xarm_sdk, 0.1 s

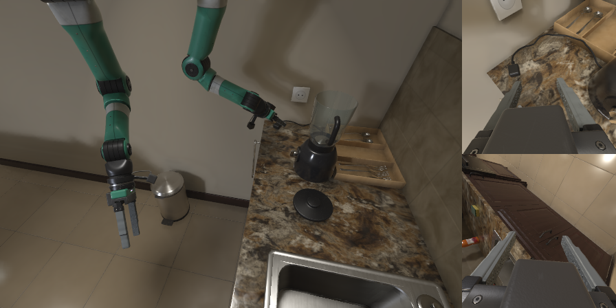R 262 -283 338, 63 -21 -74, -70 26 -67, 80. L 39 435 340, -8 74 -67, 99 12 1, 61. Base. Camera 664 -194 922, -63 38 -68, 52 85 -1
right.set_servo_cartesian([261.9, -283.3, 337.9, -138.0, 1.0, -109.5])
right.set_gripper_position(850)
left.set_servo_cartesian([39.0, 435.1, 340.4, 179.5, -47.9, 97.3])
left.set_gripper_position(648)
base.move(0.0, 0.0, 0.0)

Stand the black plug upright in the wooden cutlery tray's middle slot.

right.set_servo_cartesian([261.5, -283.5, 338.0, -138.0, 1.1, -109.5])
left.set_servo_cartesian([38.5, 434.7, 340.3, 179.7, -47.9, 97.2])
base.move(8.1, 18.8, 5.7)
